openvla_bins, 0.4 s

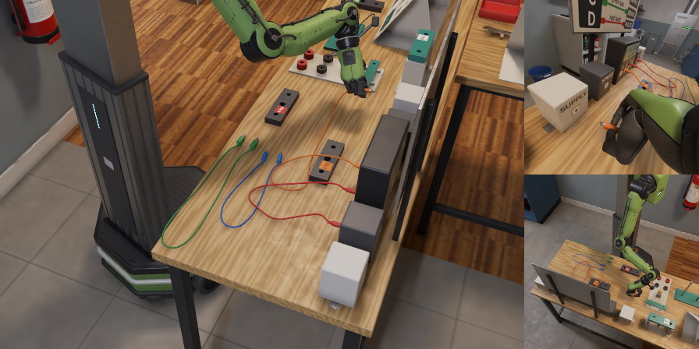R 289 -230 1615, 36 66 66, -16 74 -66, 1, tips 19 34 106, 19 57 107, 7 44 64, -10 42 57. Base. Camera 1042, 0 -71 -71

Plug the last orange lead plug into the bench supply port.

136 132 128 127 152 166 1 128 129 128 128 128 128 128 128 128 128 128 128 128 128 128
